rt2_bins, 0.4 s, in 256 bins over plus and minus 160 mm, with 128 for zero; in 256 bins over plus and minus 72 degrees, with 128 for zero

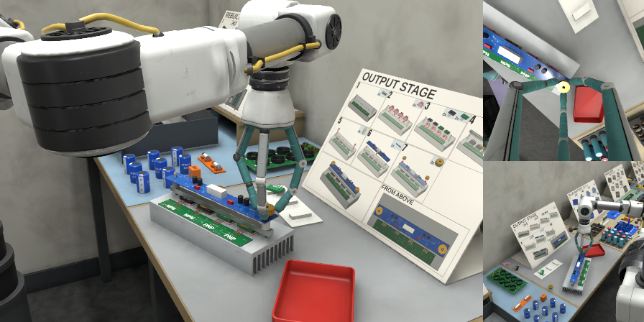R 401 -449 881, -1 0 -100, 20 -98 0, 27, tips 0 -20 199, 18 10 199, -17 10 200. Base. Camera -59 -1003 1246, 55 75 -36, 80 -59 0

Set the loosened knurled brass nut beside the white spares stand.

0 128 128 128 128 128 36 210 128 128 128 128 128 128 128 128 128 128 128 128
